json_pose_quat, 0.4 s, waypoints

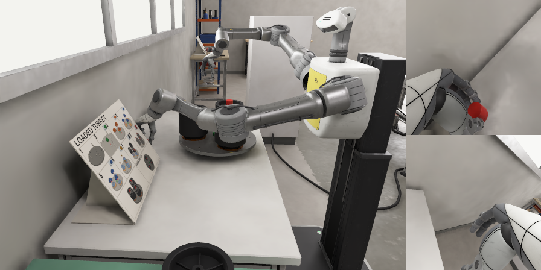R 583 -612 234, 0 0 -100, 63 -78 0, 62, tips 12 11 134, 25 90 135, 7 90 135, -11 44 71. L 832 25 57, 0 0 -100, -96 27 0, 23, tips 15 -30 134, 27 -70 135, 6 -69 135, -11 -45 62. Base. Camera 511 1188 568, 5 -92 -38, -100 -6 0
{"right": {"position": [0.583, -0.612, 0.234], "rotation": [0.002, -0.943, -0.332, -0.001], "gripper": 0.062, "thumb": [0.012, 0.011, 0.134], "index": [0.025, 0.090, 0.135], "middle": [0.007, 0.090, 0.135], "ring": [-0.011, 0.044, 0.071]}, "left": {"position": [0.832, 0.025, 0.057], "rotation": [0.001, -0.603, 0.797, 0.000], "gripper": 0.023, "thumb": [0.015, -0.030, 0.134], "index": [0.027, -0.070, 0.135], "middle": [0.006, -0.069, 0.135], "ring": [-0.011, -0.045, 0.062]}, "base": [0.000, 0.000, 0.000]}

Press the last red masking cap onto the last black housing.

{"right": {"position": [0.582, -0.611, 0.235], "gripper": 0.063}, "left": {"position": [0.811, 0.013, 0.154], "rotation": [0.000, -0.585, 0.811, 0.000], "gripper": 0.009, "thumb": [0.018, -0.062, 0.122], "index": [0.023, -0.051, 0.129], "middle": [0.006, -0.054, 0.128], "ring": [-0.011, -0.046, 0.060]}}
